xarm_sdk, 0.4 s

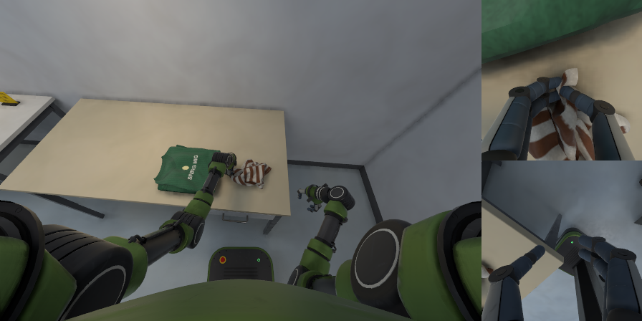R 388 -333 867, 2 4 -100, -76 -65 -4, 51, tips 0 -35 146, 12 33 147, -12 34 146. L 597 62 815, -1 0 -100, 91 -42 -1, 0, tips 0 5 142, 12 -7 144, -12 -6 144. Base. Head 0 57. Camera 103 -1 1714, 54 0 -84, 0 -100 0
right.set_servo_cartesian([387.8, -333.4, 866.6, -177.6, 1.2, -49.5])
right.set_gripper_position(347)
right.move_thumb(0.0, -34.9, 145.6)
right.move_index(11.5, 33.5, 146.5)
right.move_middle(-11.5, 33.7, 146.5)
left.set_servo_cartesian([596.8, 61.9, 814.8, -179.3, 0.1, 64.9])
left.set_gripper_position(0)
left.move_thumb(0.0, 4.9, 141.6)
left.move_index(11.5, -7.3, 144.3)
left.move_middle(-11.5, -6.3, 143.7)
base.move(0.0, 0.0, 0.0)
head.move(0.1, 57.4)

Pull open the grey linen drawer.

right.set_servo_cartesian([387.7, -333.3, 866.6, -177.6, 1.2, -49.5])
right.set_gripper_position(350)
right.move_thumb(0.0, -35.2, 145.6)
right.move_index(11.5, 33.8, 146.5)
right.move_middle(-11.5, 33.3, 146.5)
left.set_servo_cartesian([595.3, 58.9, 833.4, -181.0, 0.1, 64.1])
left.move_thumb(0.0, -16.0, 128.7)
left.move_index(11.5, 10.3, 135.4)
left.move_middle(-11.5, 11.1, 135.1)
base.move(-0.1, -0.2, 0.0)
head.move(-0.1, 57.5)
